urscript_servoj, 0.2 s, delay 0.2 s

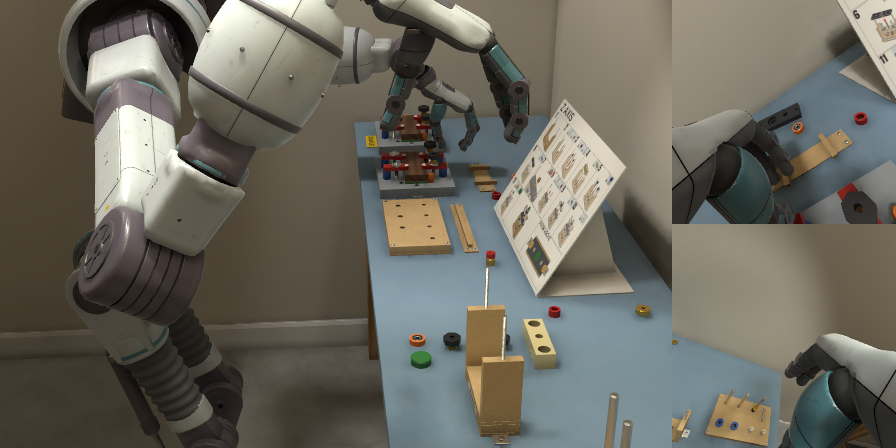R joints 32 70 34 117 69 -112 24, 471 -601 1351, 1 1 -100, 96 -26 1, 119, tips 21 -14 152, 30 130 154, 6 130 155. L joints 19 63 -7 97 56 -55 12, 638 578 889, -1 1 -100, -100 0 1, 31, tips 15 -35 152, 34 -86 154, 9 -87 155. Torso joints 531. Base. Camera 332 -1613 1696, 0 91 -42, 100 -2 -3
servoj([0.5620, 1.2162, 0.5963, 2.0350, 1.2017, -1.9579, 0.4235]) # right
rq_move(0) # right
set_thumb([0.021, -0.014, 0.152]) # right
set_index([0.030, 0.130, 0.154]) # right
set_middle([0.006, 0.130, 0.155]) # right
servoj([0.3273, 1.1080, -0.1277, 1.6899, 0.9776, -0.9524, 0.2032]) # left
rq_move(188) # left
set_thumb([0.015, -0.035, 0.152]) # left
set_index([0.034, -0.086, 0.154]) # left
set_middle([0.009, -0.087, 0.155]) # left
set_torso([0.531])
set_base([0.000, 0.000, 0.0000])

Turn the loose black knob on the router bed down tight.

servoj([0.5643, 1.2184, 0.5932, 2.0365, 1.2040, -1.9568, 0.4276]) # right
servoj([0.1554, 1.1654, -0.0293, 1.7615, 0.9926, -0.8941, 0.2492]) # left
rq_move(179) # left
set_thumb([0.024, -0.030, 0.154]) # left
set_base([0.000, 0.000, -0.0004])
